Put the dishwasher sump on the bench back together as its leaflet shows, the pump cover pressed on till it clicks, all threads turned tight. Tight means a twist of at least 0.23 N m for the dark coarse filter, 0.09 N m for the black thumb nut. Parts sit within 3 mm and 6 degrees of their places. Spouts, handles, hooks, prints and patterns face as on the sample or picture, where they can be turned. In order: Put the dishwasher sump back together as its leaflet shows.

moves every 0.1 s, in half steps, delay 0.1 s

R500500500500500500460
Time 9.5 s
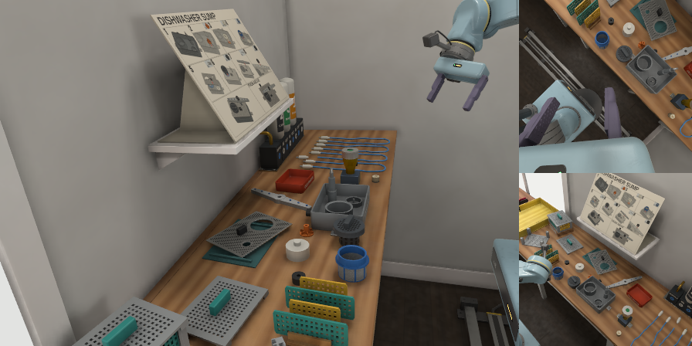C522 R590557470445578470441489580072e675509427

R492510500500490500460
R478524499500476500460
R462542500500454498464
R450558497500432496500
R444564499500418496500
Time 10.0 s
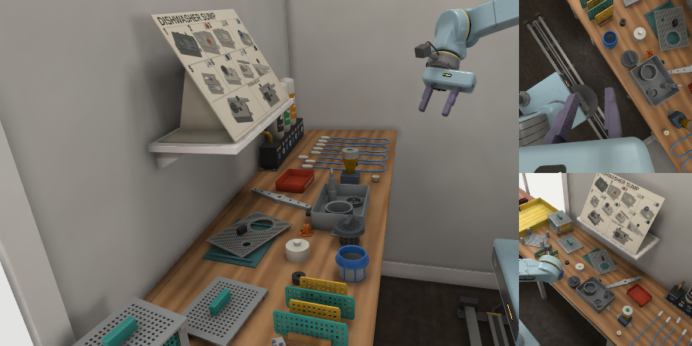C522 R583566470459579454418489556030e662507439

R448564499500412496500
R452560499500410496500
R456556501502410496500
R460552504502410498500
R460552506502410498500
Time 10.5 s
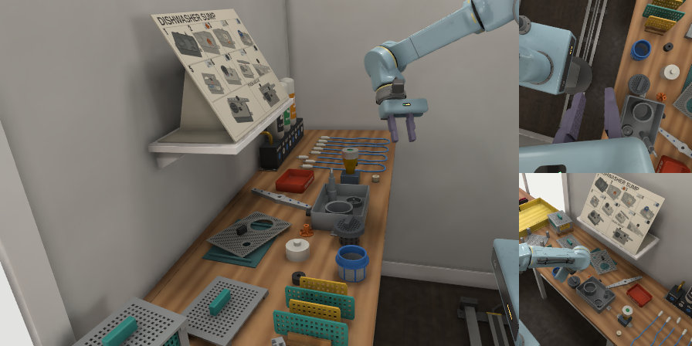C522 R570582470509580441404492475030e629513457

R459552508502410498500
R461548508504412498500
R461548510504412500500
R459548512504410500500
R457548514504412500500
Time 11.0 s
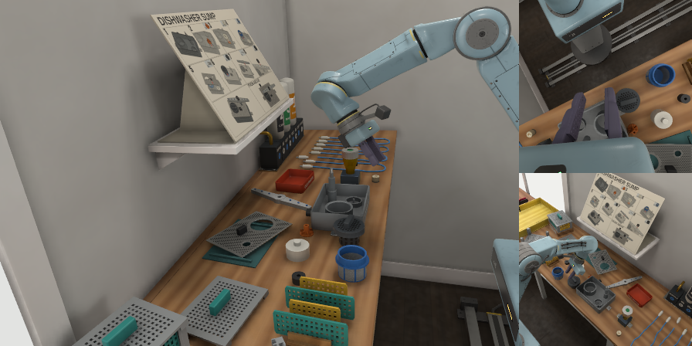C522 R559596473550581470456494410030e606525464

R455548511504412500500
R453548513502410502500
R449548515502410502500
R447550515504412504500
R443552513502410504500
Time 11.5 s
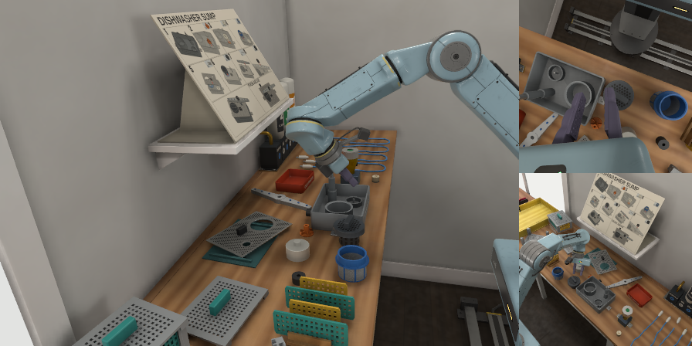C522 R546610476554582519538496408030e592534460

R441554511502410504500e480516493
R437558510502410504500
R431562510500410504500
R427564508498412504500
R436558506498426504500
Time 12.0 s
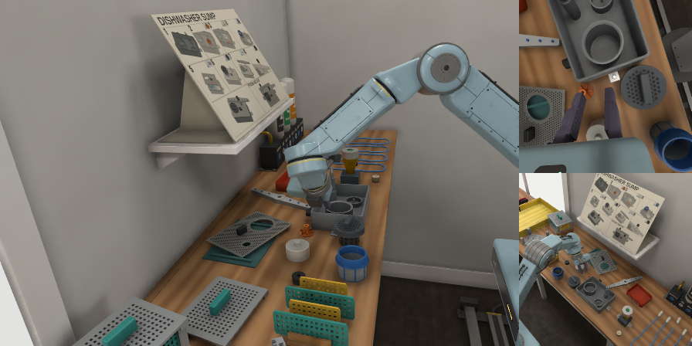C522 R528626479520584551594498467030e586540460

R452546503500448504500
R470526502500470504500
R488510501
hold
hold
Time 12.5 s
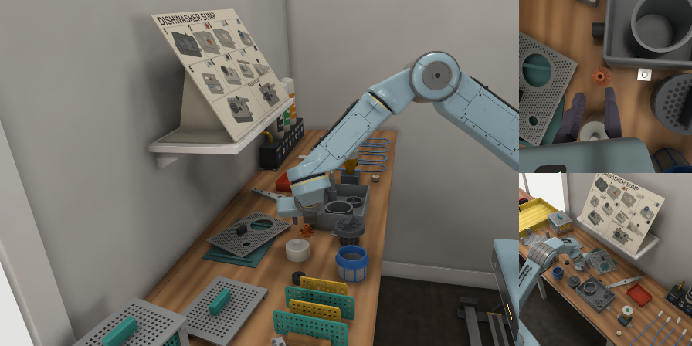C522 R520633480504584554600500492030e584543461

hold
R502502502
R501510510
R503518520
R505524524
R505528520
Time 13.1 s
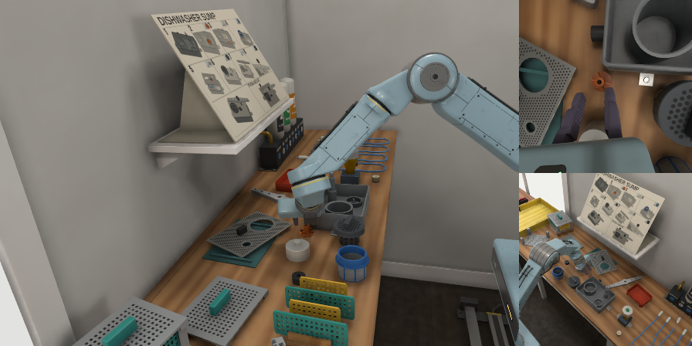C522 R521636483504584554600500492030e584544463

R503528516
R501524512500500500488
R498512506
R494502502
hold
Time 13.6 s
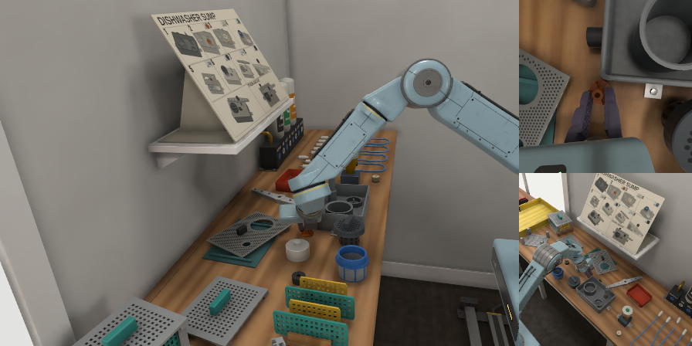C522 R521641486504584554600500492018e582547464

R498500500
R498500500500500500490
hold
hold
hold
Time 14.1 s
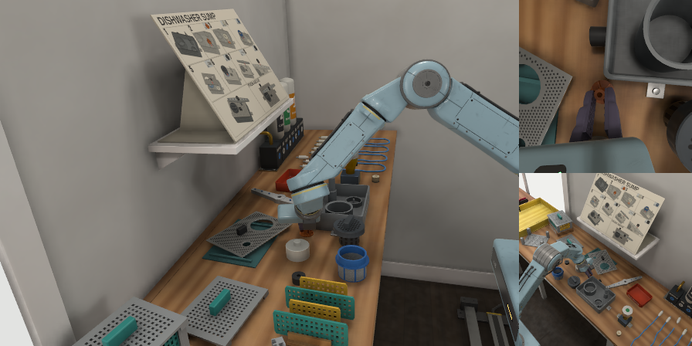C522 R520641486504584554600500492014e582547464

hold
hold
R502482500e510492507
R500460500500498500500
R498438498500494500500
R498426494500488500500
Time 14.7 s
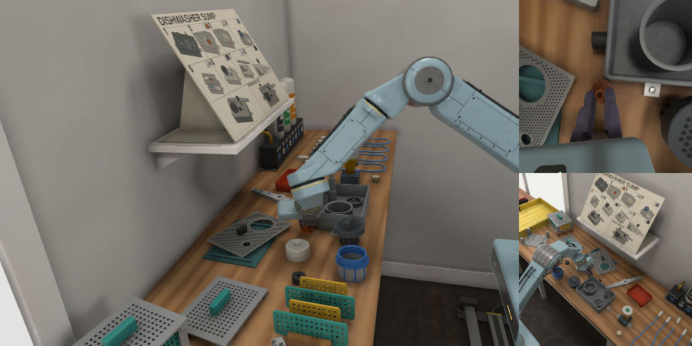C522 R520635486503584554600500493014e585543464

R510434503500486500500
R527452516500486500500
R548470539502484500500
R565480556502478500500
R574492566500474500500
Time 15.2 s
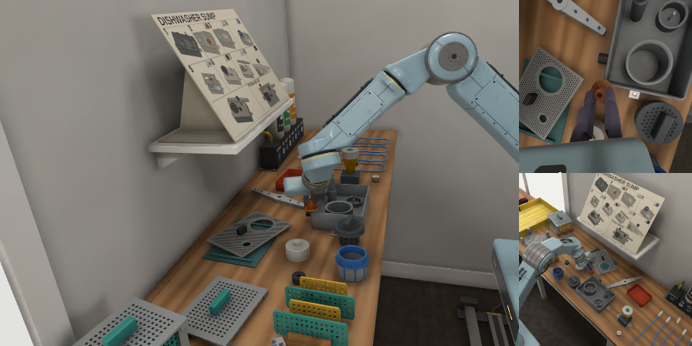C522 R528621491495583555600501508014e599531466

R576500571500472500500
R578510571500472500500e568468532
R578516569498472498500e562476532
R574524564498476498500e551484527
R569530556500480498500e537492524
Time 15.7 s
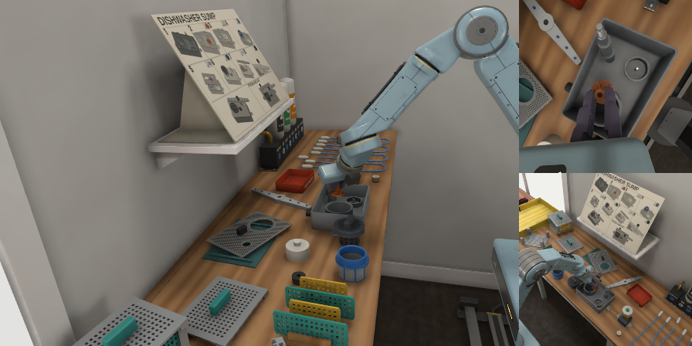C522 R549623510481584552594500534014e617523474

R552534541500484498500
R533530526500490500500
R515518513500496500500
hold
hold
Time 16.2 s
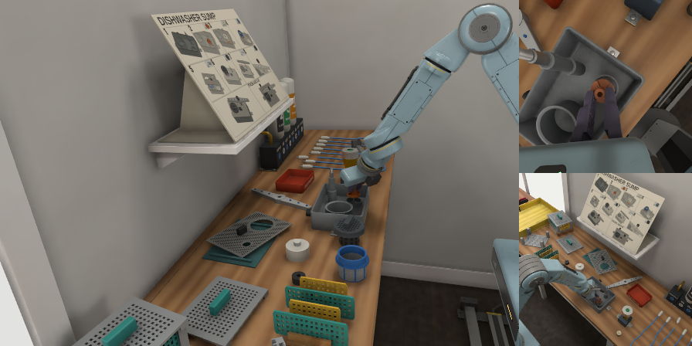C522 R559630518477584550590500543014e619523477

hold
hold
R498514502496500498500
R498530504494500498500
R500536504
R500530500
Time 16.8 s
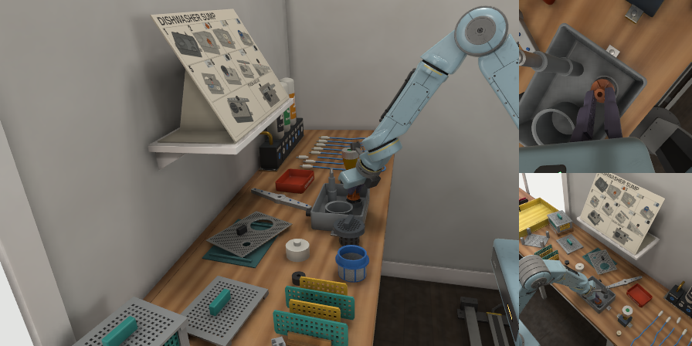C522 R559634519478585547590500543014e617526480

R500528500
R498528502
R500518502
hold
hold
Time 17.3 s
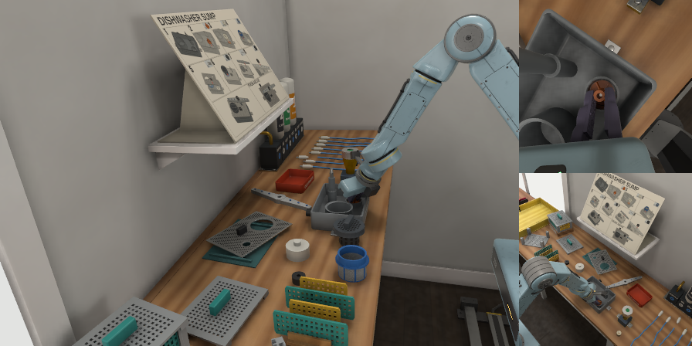C522 R559638519477585548590500543014e614528482

R500506500
R502502498498500498510
R502502498498500498505
hold
hold
hold
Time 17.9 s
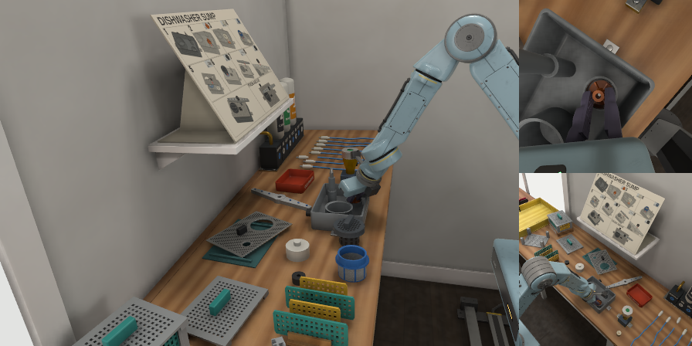C522 R559638519478585548590499543018e615528482

hold
R500500498
R502498498500500500515
R505484490
R505464482
R496442468
R480440463
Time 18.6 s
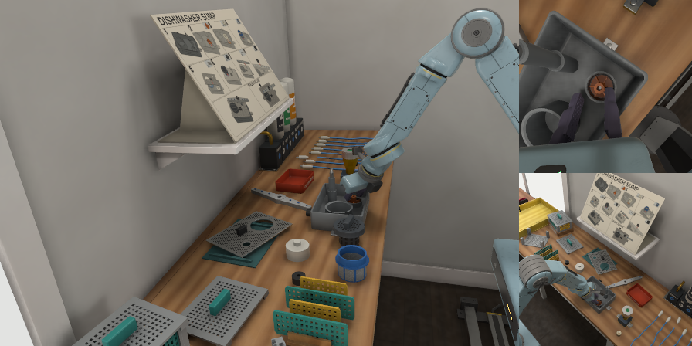C522 R560632515478585548590499543033e618523477

R459452448
R444464431500498502500
R435480418504490502500
R431492414506480502500e469508478
R427504412508470504500
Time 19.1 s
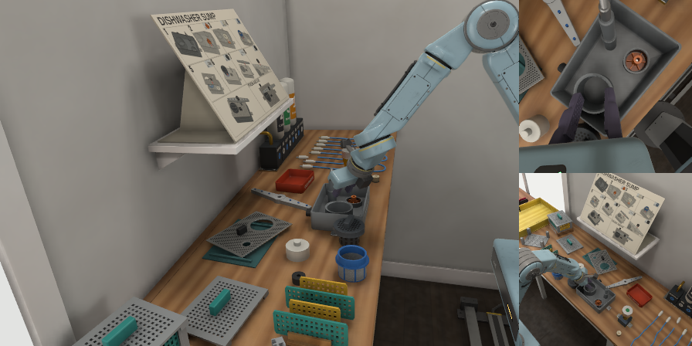C522 R544623496473584547587500550033e615522468

R429510414508466506500
R429512410508464506500
R431514410508464506500
R433514412508466508500
R437512414506468508500
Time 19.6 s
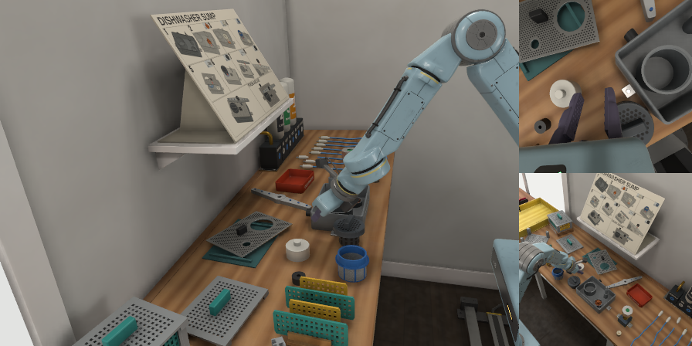C522 R525626472453578541566500575033e603527462

R452508431504478506500e469518488
R467504454502488504500
R483502477500494502500
hold
hold
